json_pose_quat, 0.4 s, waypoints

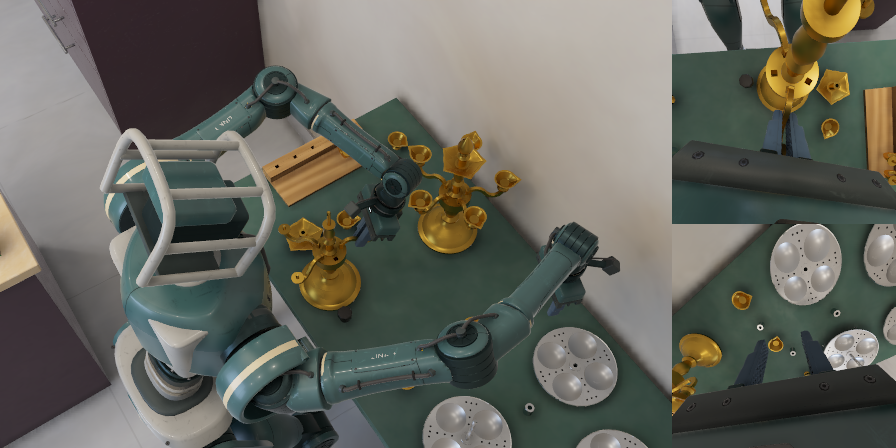R 598 -324 986, -1 -1 -100, -36 -93 1, 46. L 390 15 934, -36 12 -93, 32 95 0, 7. Base. Camera -124 -665 2403, 29 43 -86, 83 -56 0
{"right": {"position": [0.598, -0.324, 0.986], "rotation": [0.004, 0.983, -0.186, -0.003], "gripper": 0.046}, "left": {"position": [0.390, 0.015, 0.934], "rotation": [0.191, -0.160, -0.968, -0.031], "gripper": 0.007}, "base": [0.000, 0.000, 0.000]}

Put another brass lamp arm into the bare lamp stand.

{"left": {"position": [0.390, 0.015, 0.927], "gripper": 0.020}}
